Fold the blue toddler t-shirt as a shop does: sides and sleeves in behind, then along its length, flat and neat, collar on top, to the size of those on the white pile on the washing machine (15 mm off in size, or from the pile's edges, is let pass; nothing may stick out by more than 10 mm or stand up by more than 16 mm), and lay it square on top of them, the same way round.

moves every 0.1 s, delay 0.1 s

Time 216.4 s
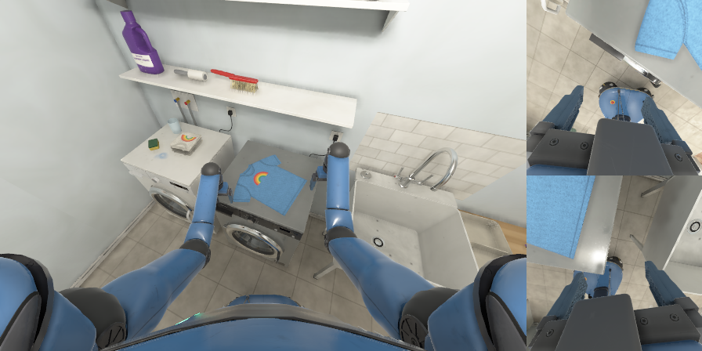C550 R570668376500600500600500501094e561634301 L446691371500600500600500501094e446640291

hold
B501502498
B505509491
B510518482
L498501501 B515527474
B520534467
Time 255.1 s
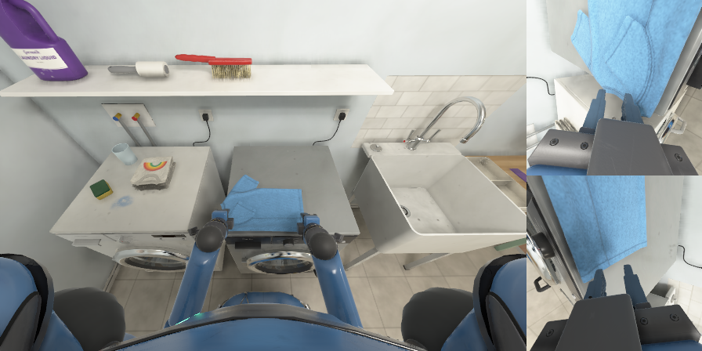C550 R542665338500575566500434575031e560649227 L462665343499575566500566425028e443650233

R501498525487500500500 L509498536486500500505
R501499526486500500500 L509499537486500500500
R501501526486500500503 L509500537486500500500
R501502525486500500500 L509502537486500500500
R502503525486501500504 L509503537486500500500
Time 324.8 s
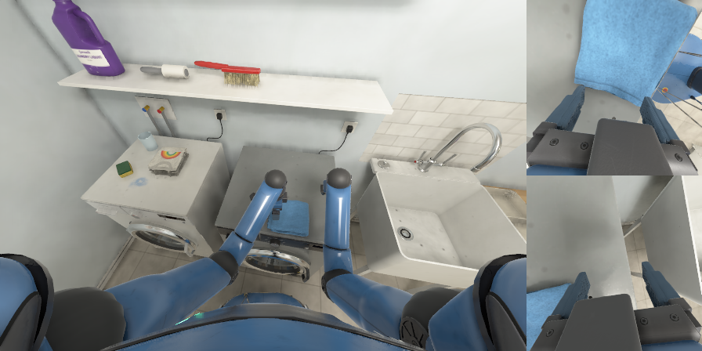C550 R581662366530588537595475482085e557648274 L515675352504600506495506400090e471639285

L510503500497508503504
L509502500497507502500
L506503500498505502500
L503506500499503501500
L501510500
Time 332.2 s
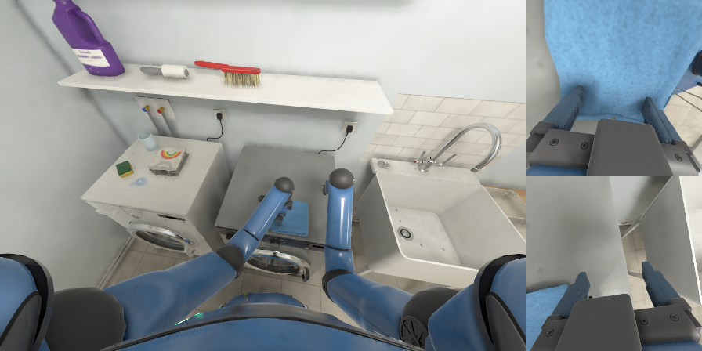C550 R582662366530588537595475482085e557648274 L519690352500600500481500402094e474638287

L489502502
L487502502
L486503502
L484503502
L483502503
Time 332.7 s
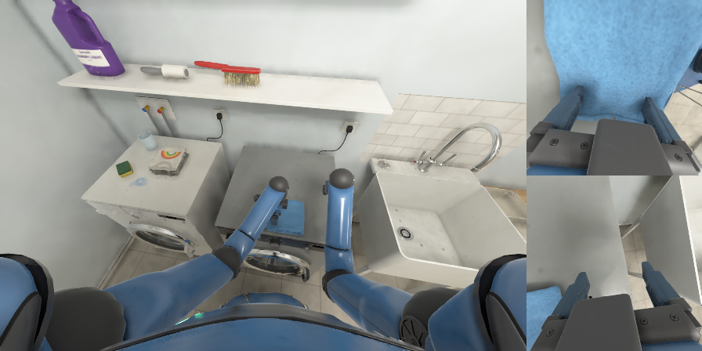C550 R582662366530588537595475482085e557648274 L513691354501600500481501402094e470639286

L481502503
L480503503
L479503503
L478502503
L477502504
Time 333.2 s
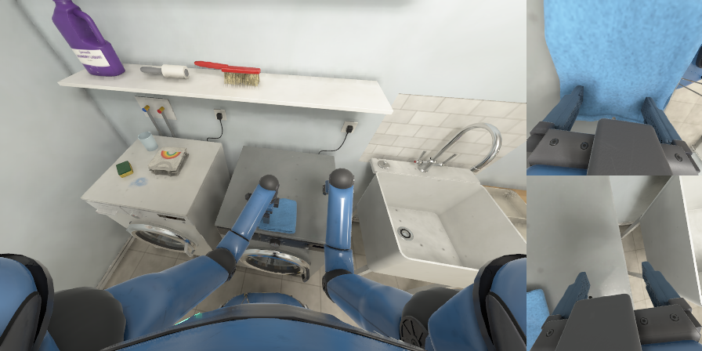C550 R582662366530588537595475482085e557648274 L502691356501600500481501402094e466641285

L476503504
L476503504
L475502504
L474502504
L474503504
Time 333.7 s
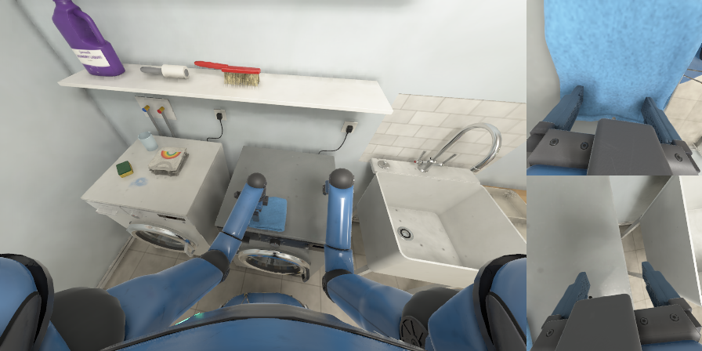C550 R582662366530588537595475482085e557648274 L491690358501600500482501402094e461642284

L474503504
L474502504
L475502504
L475503505
L475503505
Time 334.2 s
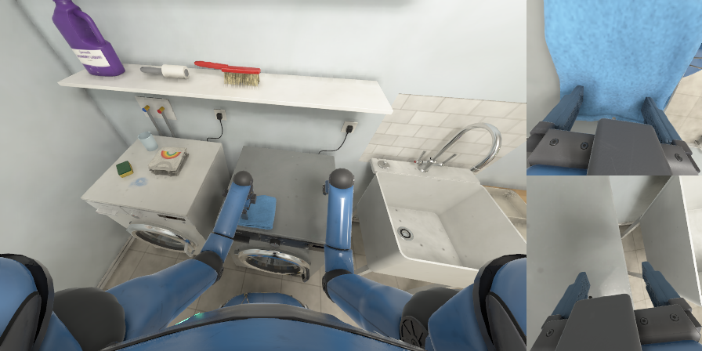C550 R582662366530588537595475482085e557648274 L476691361501600500481500402094e456643284

L476502504
L477502503
L477503504
L478503504
L480502503
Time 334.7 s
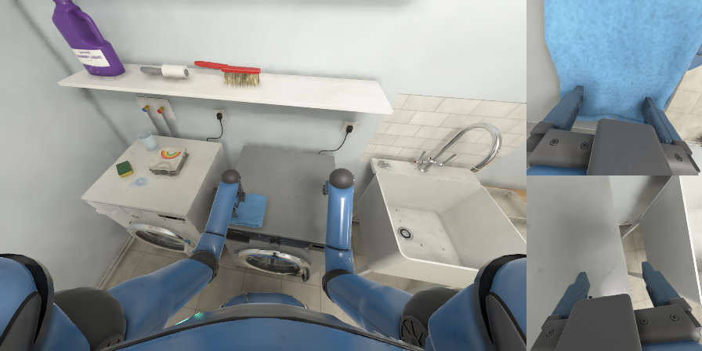C550 R582662366530588537595475482085e557648274 L465691363501600500481500402094e452643284

L481502503
L482503503
L483502503
L485502502
L486503502
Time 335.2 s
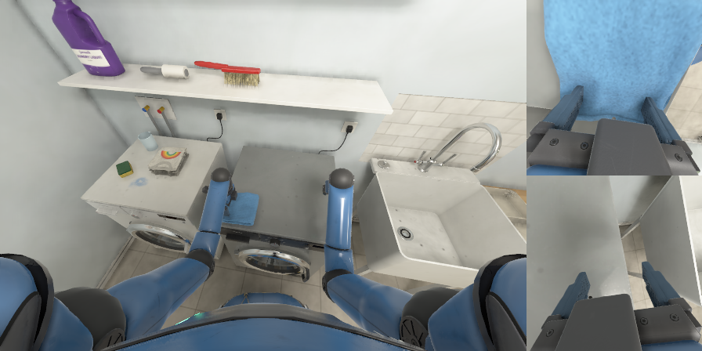C550 R582662366530588537595475482085e557648274 L457690364501600500481500402094e449643285

L488502502
L490502502
L491502501
hold
hold
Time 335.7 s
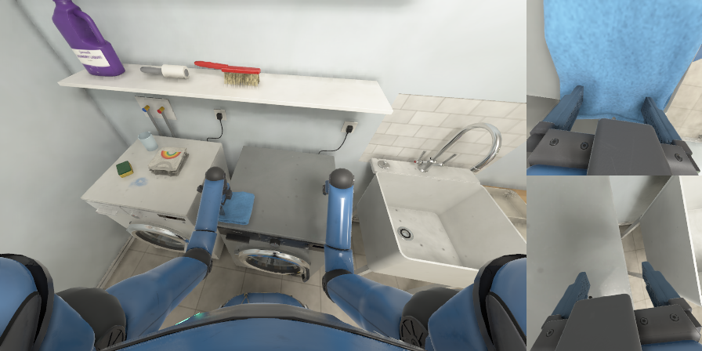C550 R582662366530588537595475482085e557648274 L451691365500600500482500402094e448643286

L499502500
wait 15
L497502500
L496502500
L495502501
L496502501
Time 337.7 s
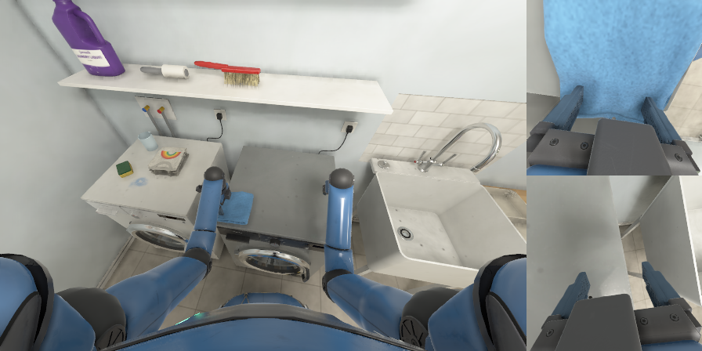C550 R582662366530588537595475482085e557648274 L451691365500600500481500402094e448643286

hold
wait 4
R499499500
R499495500e500496499 L499497500e500496500
R500488500e500488499 L499490500e500488500
R500481500e500481499 L499483500e500481500
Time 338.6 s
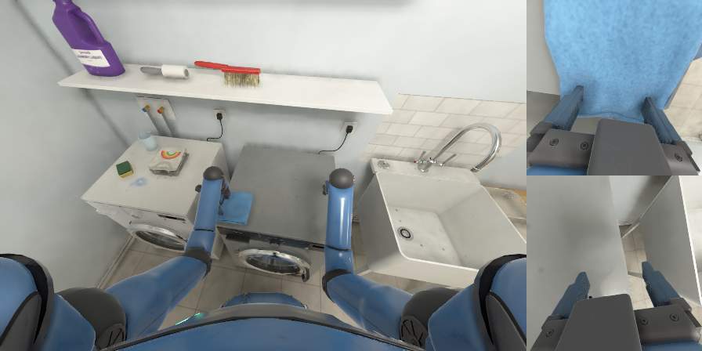C550 R582661366530588537595475482085e557647274 L450691365500600500481500402094e448642286

R500476500e500478501 L499476499e500479500
R500473500e500478502 L500473499e500479501
R500476499e500479501 L500476500e500479501
R500480500e500480499 L500479500e500479500
R500480500e500480499 L500480500e500480500
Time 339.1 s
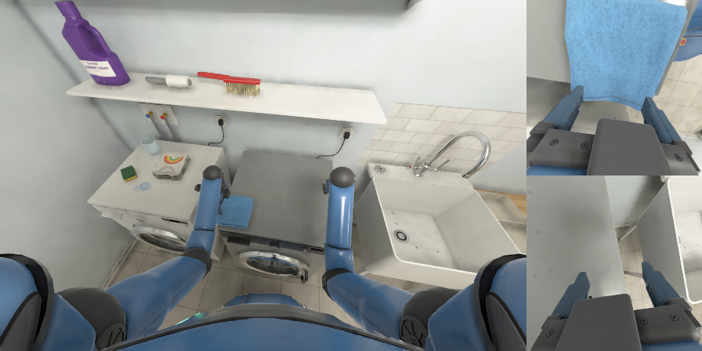C550 R582660366530588537595475482085e557646275 L450689365500600500482500402094e448641286

R500480500e500480499 L500480500e500480500
R500480500e500480499 L500480500e500480500
R500480500e500480499 L500480499e500480500
R500479500e500480499 L500479499e500480500
R500482500e500480498 L500482500e500480500
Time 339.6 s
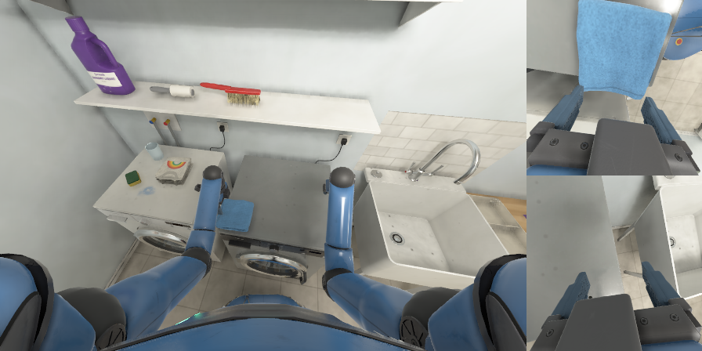C550 R582660366530588537595475482085e557647275 L450689365500600500482500402094e448643286

R500488500e499483496 L500489500e500482499
L500496500
hold
hold
hold
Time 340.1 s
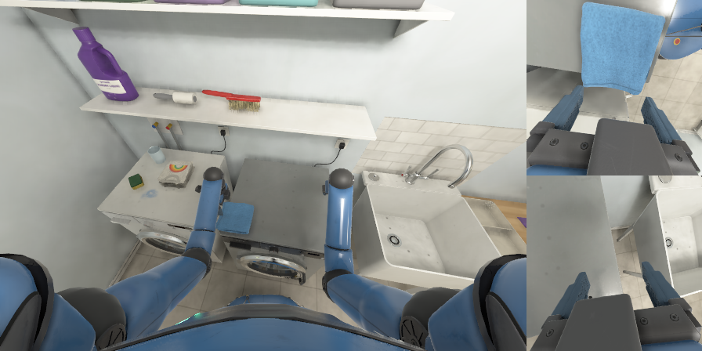C550 R582662366530588537595475482085e557648274 L450691365500600500482500402094e448643286

hold
L504499497499496498500
L508499495498493496500
L510500493498492494500
L511500493498491494500
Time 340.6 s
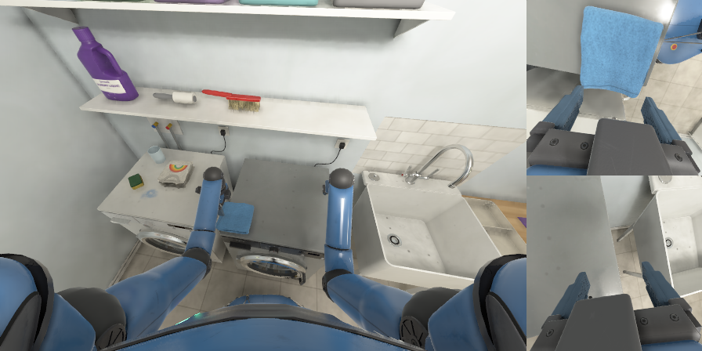C550 R582662366530588537595475482085e557648274 L453691363506600498490499401094e448643285

L512499492498490494500
L514499491498490493500
R498501500500500499500 L515500490497489492500
R496503500499500498500 L516500490497488492500
R494504501498500497500 L517500490497488492500
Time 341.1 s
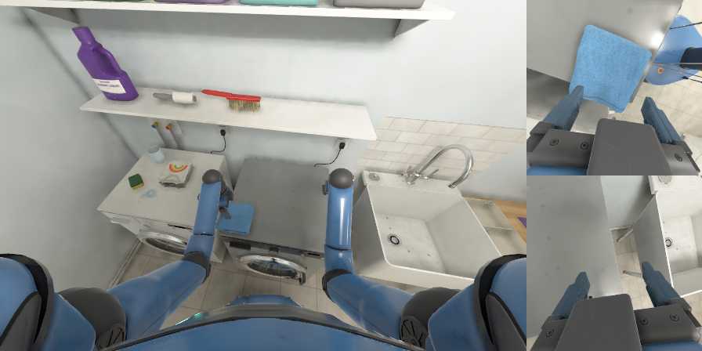C550 R581663366532588536595473482085e557648274 L460691359520598496510494401094e447645282

R493504501498500497500 L518500489497488492500
R492505501498501497500 L519500489497487492500
R492505501498501497500 L520500489497487491500
R491506501497501497500 L521499489497487491500
R490506501497501496500 L521499489497486491500
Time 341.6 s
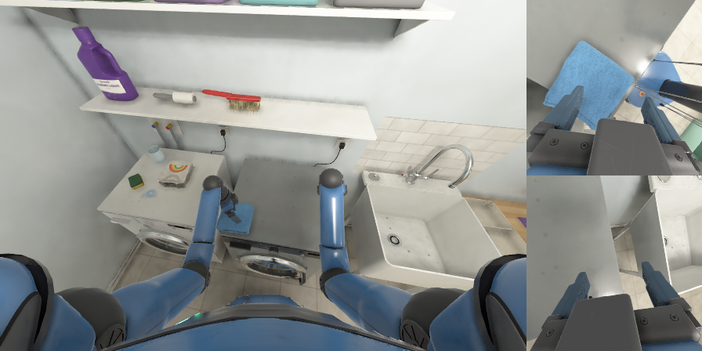C550 R578665367537587533593467482085e555647275 L470691353534594497531486406094e448647275

R490506502497501496500 L522499489497486490500
R489507502496501496500 L523500489497486490497
R488508501496500495500 L523499489497485490500
R488509501497501495500 L524499489496485490500
R487508501497501495500 L524499490496485490500
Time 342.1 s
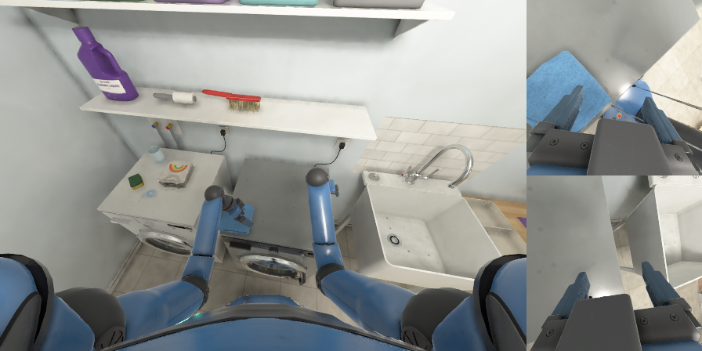C550 R571670367546585526589457483085e551646277 L484691347552585505554472421091e448650265

R487508501496501495500 L524499491497485490500
R486509500496501495500 L524499491497486490500
R486509500496501495500 L524499492497486490500
R486509499495501495500 L524499493497485490500
R485509499495501495500 L524499493497485490497
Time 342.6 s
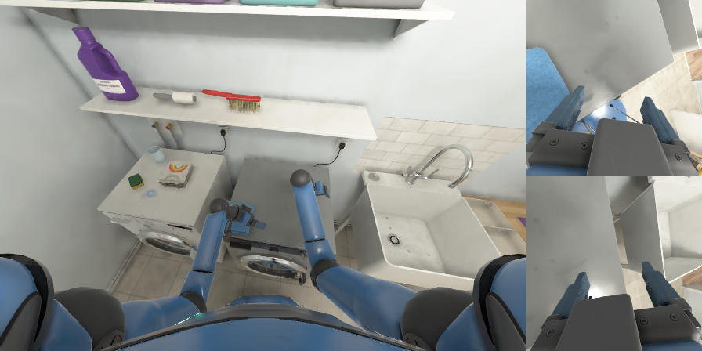C550 R563675368555582518584447485085e547645281 L498691343564575517567456440091e448651254

R485509499496501494500 L524499494497486490500
R485509498496501494500 L524499494497486490497
R485509498496501495500 L523499495497486491497
R486509497496501495500 L522499496497487491500
R486509497496501495500 L521499496497487491500
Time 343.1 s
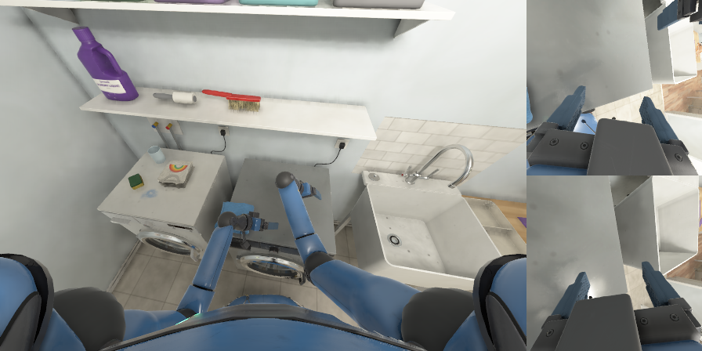C550 R555680367564576510577437488085e542643285 L511690340570565531571441462088e446651246

R485508497496501495500 L521499496498488491500
R486508497496501495500 L520499497498488492500
R486508497496501495500 L519499498497488492500
R487508496496501496500 L518499497498489492500
R488507497497501496500 L517499498498490493500
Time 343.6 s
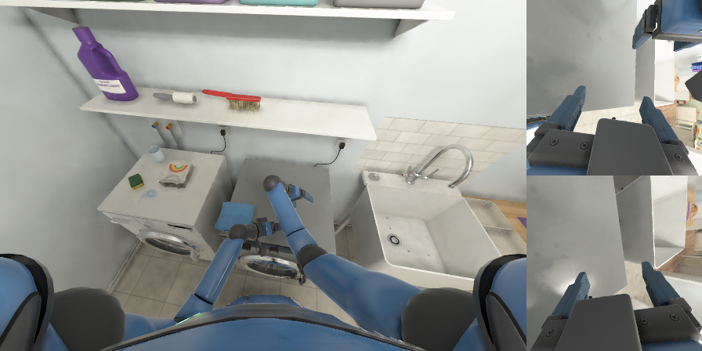C550 R548684365571571504571430492085e537639289 L521690339571556543568429480088e444651242

R489506497497501496500 L516499498498491494500
R489506497497501497500 L516499499498491494500
R490506496497501497500 L514500499498491494500
R490505497497501497500 L513499499498492495500
R491504497498501497500 L512499498499496497500
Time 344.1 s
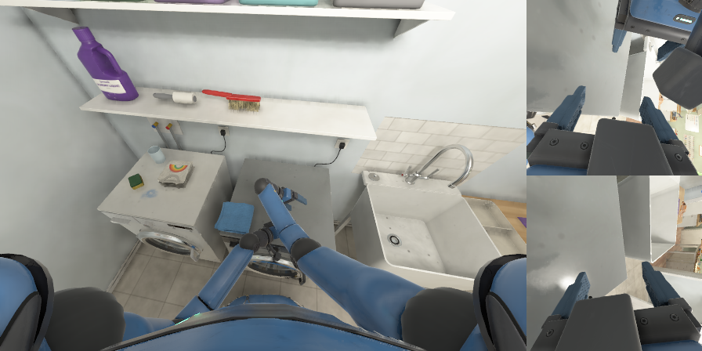C550 R541688363576565498565424495085e532636294 L530690338568550554561421496088e443651242

R492504497498500497500 L511500498
R493504497498500498500 L510500498
R494503499498500499500 L508500498
R497501499499500499500 L505500499
hold
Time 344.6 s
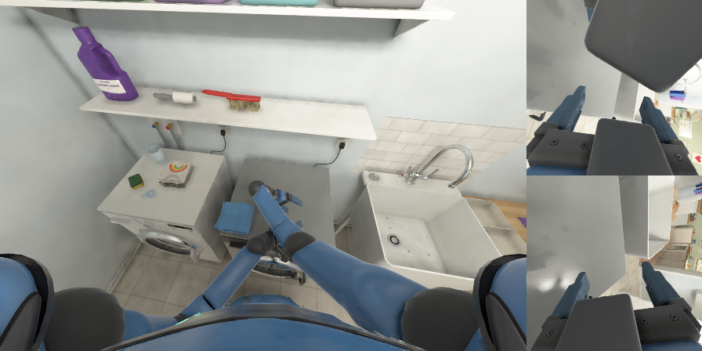C550 R538690362579562496562421497085e528633296 L535690337568549555560420496088e444651244

R500500500
hold
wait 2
B501504499
B502512498
B503520497
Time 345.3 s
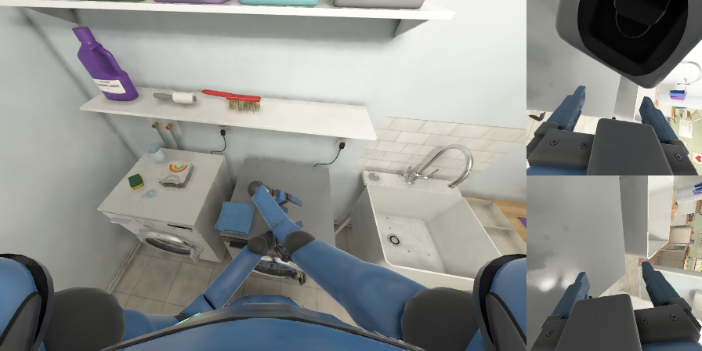C550 R537690362579562496562421497085e527633297 L534690337568549555560420496088e443651244

B504528496
B505535495
B506541494
B508547492
B509552491
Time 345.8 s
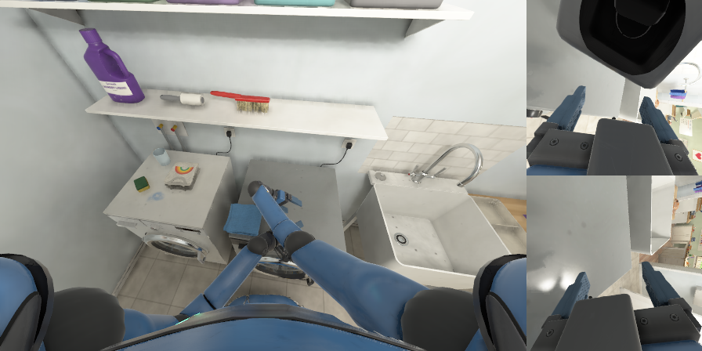C550 R538690362579561496561421497085e528633297 L535690337568549555560420496088e444651244

B509556491
B509559491
B510562490
B510563490
B510564490
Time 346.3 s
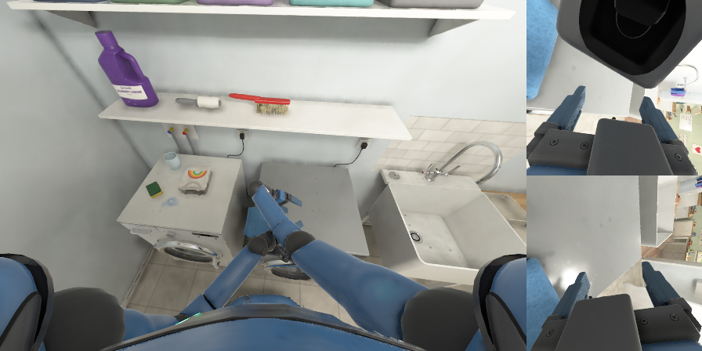C550 R538690362579561496561421497085e528633296 L535690337568549555560420496088e444651244

L500500500 B510563490
B510561490
B510558491
B509555491
B508551492
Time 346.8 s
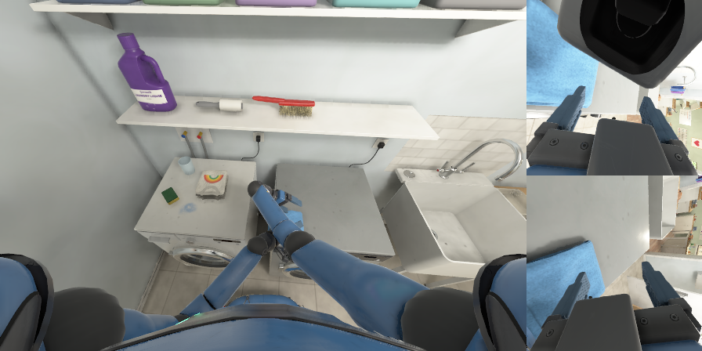C550 R538690362579561496561421497085e526633297 L535690337568549555560420496088e442651245

B507546493
B506540494
B505533494
B504526495
B503518497
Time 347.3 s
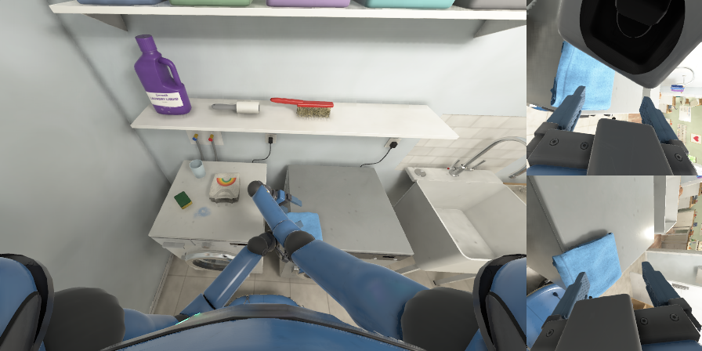C550 R539690362579561496561421497085e530633296 L535690337568549554560420496088e445651244

B502510499
hold
hold
hold
hold
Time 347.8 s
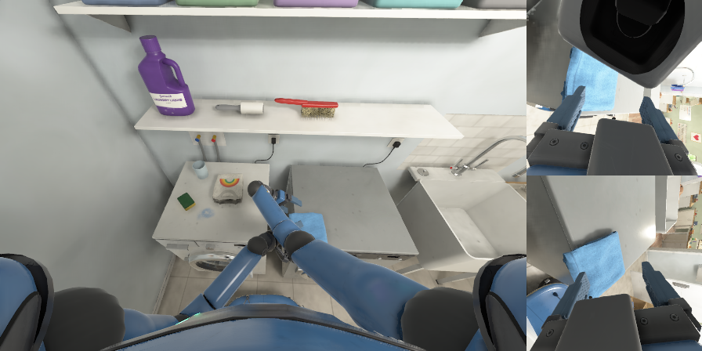C550 R538690362579561496561421497085e528633296 L535690337568549554560420496088e444651244

hold
hold
R499501500 L499501500
R500505500e500506500 L500505500e500506500
R501512500e500513500 L501512500e500513500
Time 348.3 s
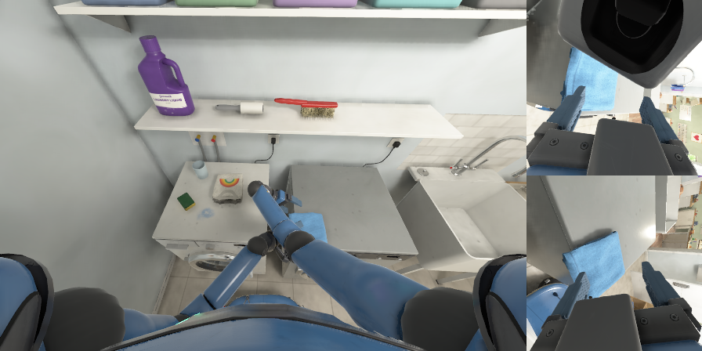C550 R538690362579561496561421497085e529633296 L535690337568549554560420496088e445651244

R501519500e500519500 L501519500e500519500
R500524500e499520501 L500524500e500521500
R500525500e499520501 L500525500e500521500
R499523500e499519501 L500523500e500520500
R500521500e500520500 L500521500e500520500
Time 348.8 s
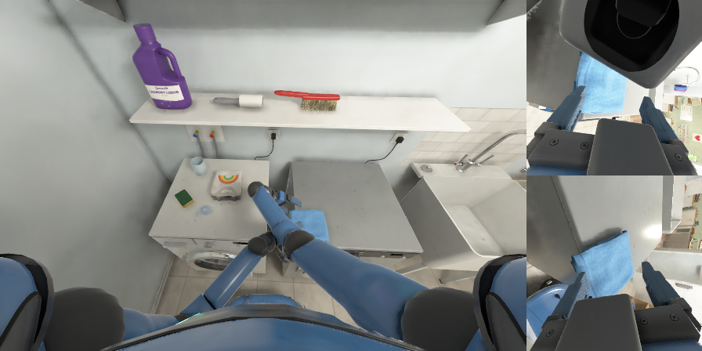C550 R538692362579561496561421497085e528633297 L535692337568549555560420496088e444652244

R500519500e500521500 L500519500e500520500
R500519499e500521500 L500519500e500520500
R500520499e500520500 L500520499e500520500
R500519500e500520500 L500519499e500520500
R500519500e500520500 L500519500e500520500
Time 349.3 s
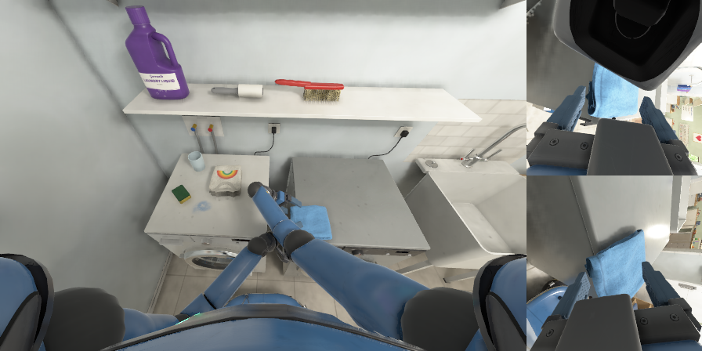C550 R538692362579561496561421497085e528633297 L535692337568549555560420496088e444652244

R500517500e501521499 L500517500e500520500
R500511500e501521498 L500511500e499519499
R500504500 L500504500
hold
hold
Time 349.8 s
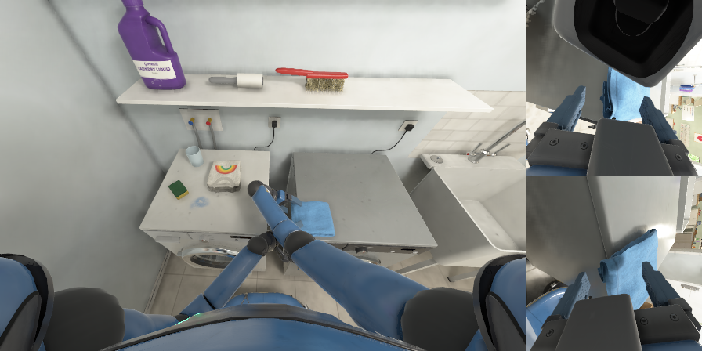C550 R538690362579561496561421497085e528633296 L535689337568549555560420496088e444651244

hold
hold
R502500501500501500509 L502502501500500500506
R503501502 L504504501
R505504502 L506506501
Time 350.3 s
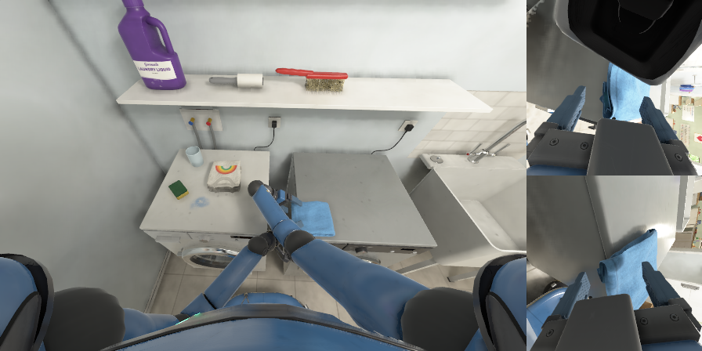C550 R539690363579561495561421497085e528632297 L536691338568549555560420496092e445651245

R506506500 L507507500
R509506499 L509507499
R512505498 L511505498
R513503499 L513502498
R513501499 L513501499
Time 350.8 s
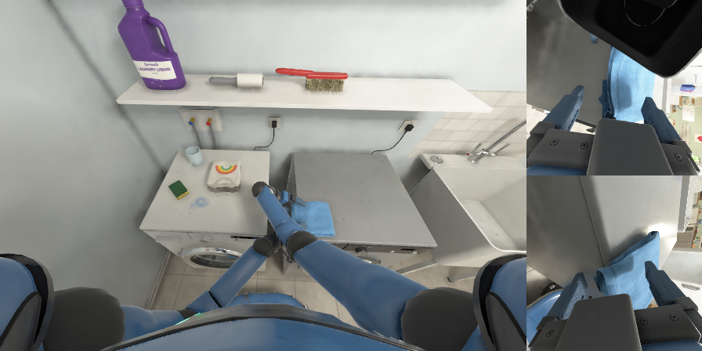C550 R545693362579562495561421497094e531634296 L542694337568549555560420496094e447651248

R512500499 L512500499
R510498499 L510499499
R506498499 L506498500
L501499500
hold
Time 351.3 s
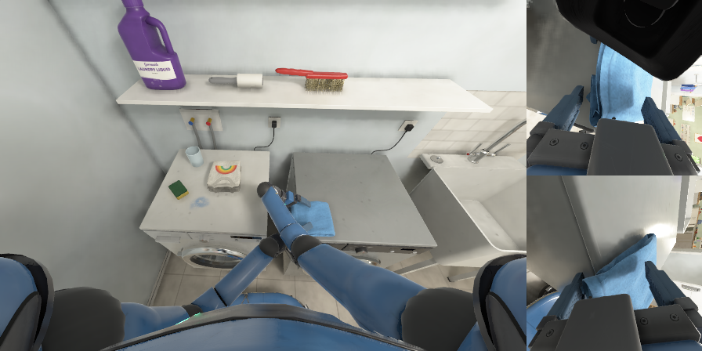C550 R548693362579561495561421497094e534636294 L545693337568549555560420496094e449651250

hold
hold
hold
R501500500 L501500500
hold
R501500500
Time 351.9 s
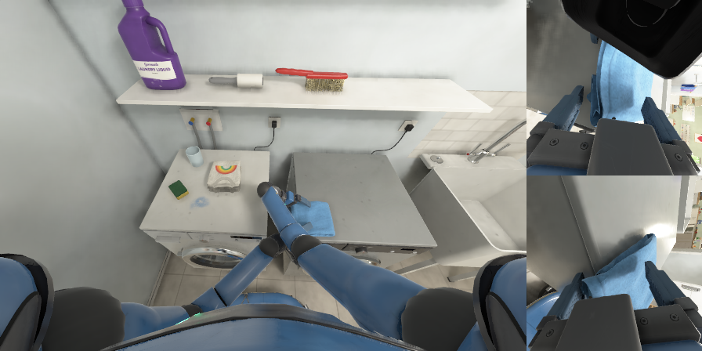C550 R548693362579561495561421497094e534636294 L546693337568549555560420496094e449651250

hold
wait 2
R499498500500501500491 L500497499500500500491
R497495500500501500479 L499495499500500499479
R496493500 L498494500
R496493500500500500467 L497493500500500500467
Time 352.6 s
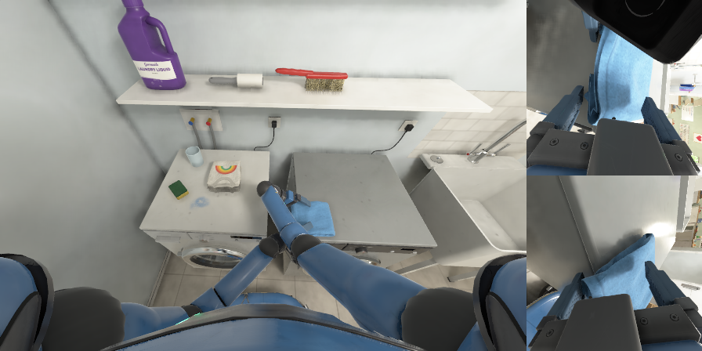C550 R547691362579561495561421496075e533636295 L545691337569548554560420496088e449651249

R496493500 L496493500
R496494500500500500481 L496494500500499500468
R496496500 L496495501
R496497500500500500487 L496497501500500500483
R496498500 L496499500
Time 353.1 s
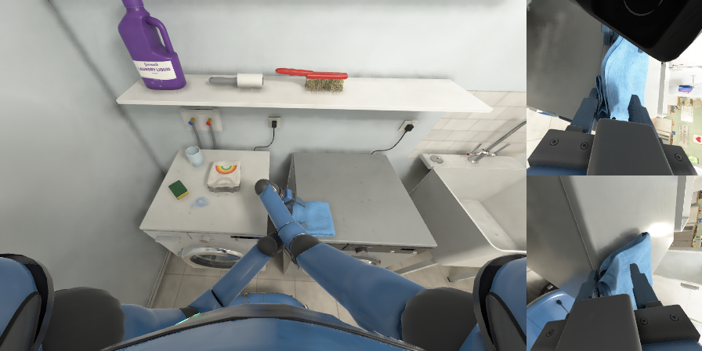C550 R545688362579562495561421496036e532635295 L543689337568548555560420497036e448651248

R496500500500500500487 L496500500500500500488
R495502500 L495501500
R495504500500500500490 L496502500501500500490
R496505500 L496503500
R497504500500500500493 L497504500500500500493
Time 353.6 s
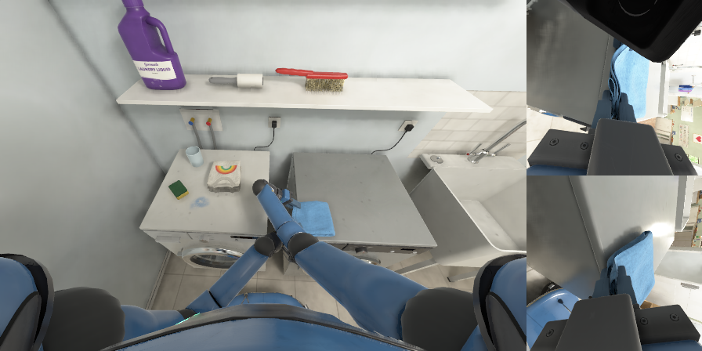C550 R543690362579561494561421496009e531634296 L540690337568548555560420496009e447651247

R498503500500500500493 L498503500500500500493
R498503500 L498504500
hold
L498503500499500501500
hold
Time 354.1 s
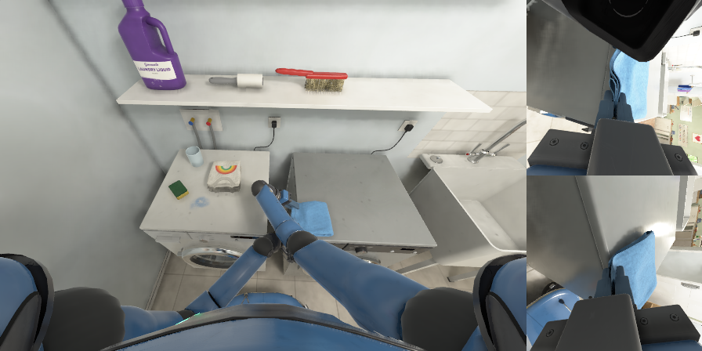C550 R542691362579561495561421496009e530633297 L540690338568548555559419496009e446651247

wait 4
R500501501
hold
hold
R500500500 L500502500
R500496500e501497498 L500498500e500496500
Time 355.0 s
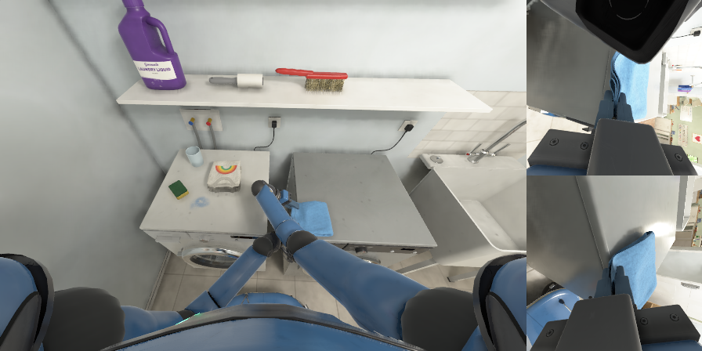C550 R542691362579561494561421496009e530633297 L540690338568548555559420496009e446651247

R500490500e501490499 L500492500e500489500
R500483500e501483499 L500484500e500482500
R500476500e501481498 L500477500e500479500
R500474500e501481498 L500474499e500479500
R500478500e501481499 L500477499e500480500
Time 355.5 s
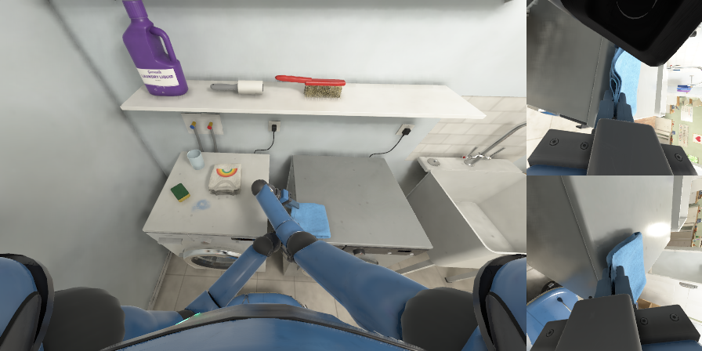C550 R542689362579562495561421496009e530635296 L540689337568549555560420497008e446652247

R500480500e500481499 L500480500e500480500
R500481500e500481499 L500481500e500480500
R500481500e500481499 L500481500e500480500
R500481500e500481500 L500481500e500480500
R500480500e500481500 L500481500e500480500
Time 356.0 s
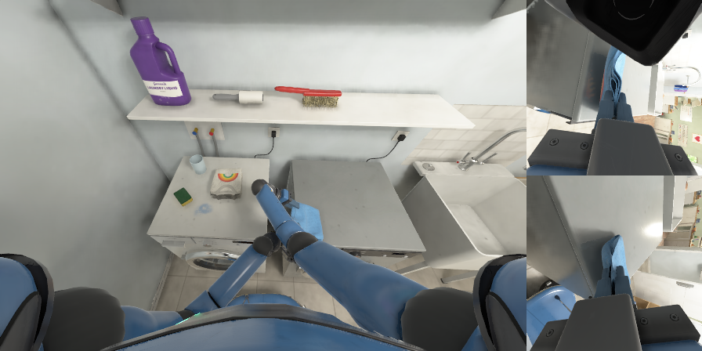C550 R542689362579562495561421496009e530634296 L540689337568549555560420497008e446651246

R500480500e500481500 L500481499e500480500
R500481500e500481500 L500481499e500480500
R500483500e500481500 L500482500e500480500
R500487500e500480501 L500486500e501481501
R500493500e500486501 L500493500e501487501
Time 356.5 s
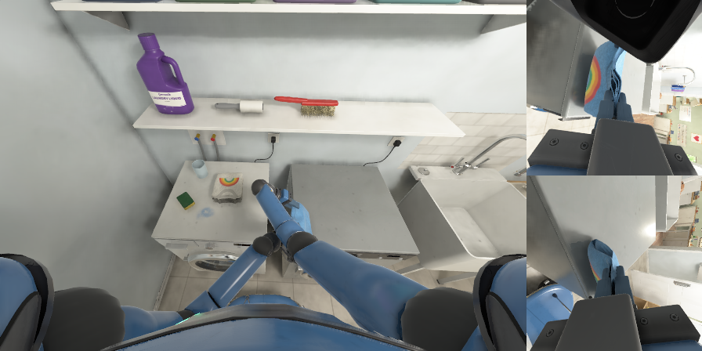C550 R542691362579562495561421496009e530634296 L540690337568549555560420497008e446652247

Re500495500
hold
hold
hold
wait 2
R497497502500500502500 L497497502500501502500
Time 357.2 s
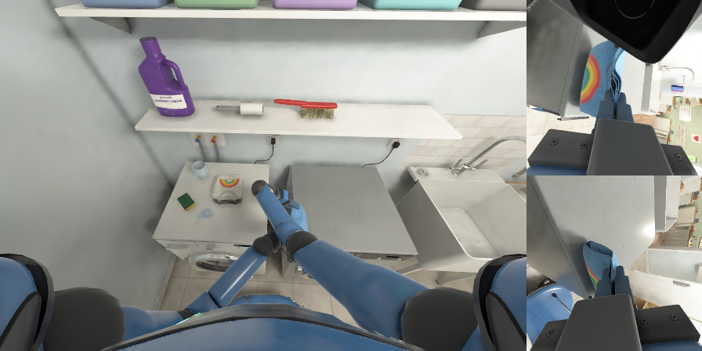C550 R542691362579562495561421496009e530633296 L540691337568549555560420497008e446651247

R494496505500501504500 L494496505500501504500
R493495507501501505500 L492495507501501505500
R493494508501501506500 L491495508501501505500
R492494508500502506500 L491494508500502506500
R492494507500502506500 L491494508500502507500
